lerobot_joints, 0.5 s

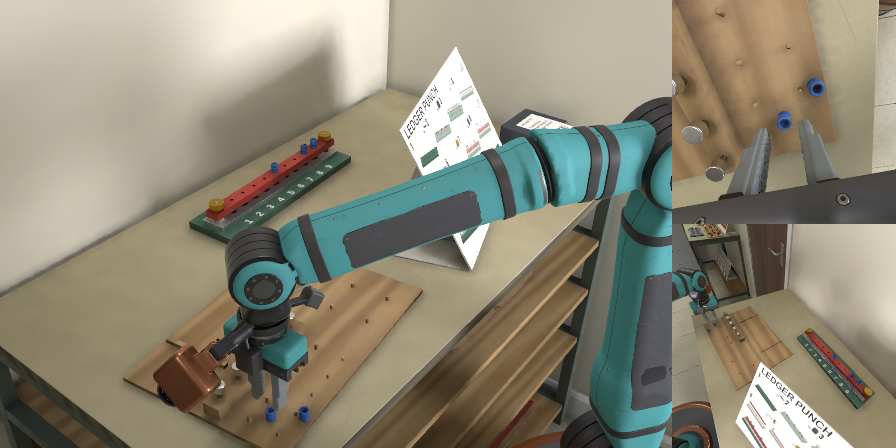R joints -50 -1 107 0 74 -44, 435 440 59, 0 0 -100, -100 -7 0, 28. Base. Camera -144 1001 878, 53 -65 -55, -78 -63 0
{"j1.pos": -49.7, "j2.pos": -0.8, "j3.pos": 107.1, "j4.pos": -0.1, "j5.pos": 73.8, "j6.pos": -44.2, "grip.pos": 25, "forward.pos": 0.0, "left.pos": 0.0, "turn_left.pos": 0.0}

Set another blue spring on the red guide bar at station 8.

{"j1.pos": -49.5, "j2.pos": -0.8, "j3.pos": 107.3, "j4.pos": 0.2, "j5.pos": 73.5, "j6.pos": -44.4, "grip.pos": 25, "forward.pos": 0.0, "left.pos": -0.1, "turn_left.pos": 0.0}
